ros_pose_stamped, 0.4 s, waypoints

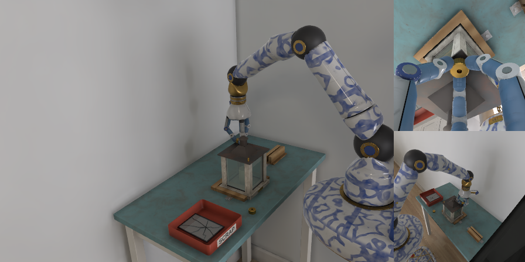R 558 -62 167, 0 1 -100, -94 -33 0, 18, tips 0 -17 146, 15 8 147, -15 9 147. Base. Camera -168 1001 773, 61 -69 -40, -77 -64 -7
pose: {position: {x: 0.5579, y: -0.0619, z: 0.1671}, orientation: {x: -0.816, y: 0.578, z: 0.003, w: 0.003}}
gripper: {position: 0.0182}
thumb: {thumb_x: 0.0000, thumb_y: -0.0168, thumb_z: 0.1465}
index: {index_x: 0.0151, index_y: 0.0083, index_z: 0.1465}
middle: {middle_x: -0.0149, middle_y: 0.0087, middle_z: 0.1471}
base: {forward: 0.0000, left: 0.0000, turn_left: 0.000}

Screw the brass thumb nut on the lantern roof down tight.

pose: {position: {x: 0.5571, y: -0.0606, z: 0.1663}, orientation: {x: -0.724, y: 0.689, z: 0.003, w: 0.001}}
gripper: {position: 0.0240}
thumb: {thumb_x: 0.0000, thumb_y: -0.0201, thumb_z: 0.1458}
index: {index_x: 0.0173, index_y: 0.0098, index_z: 0.1465}
middle: {middle_x: -0.0177, middle_y: 0.0103, middle_z: 0.1472}
base: {forward: 0.0000, left: 0.0001, turn_left: 0.000}
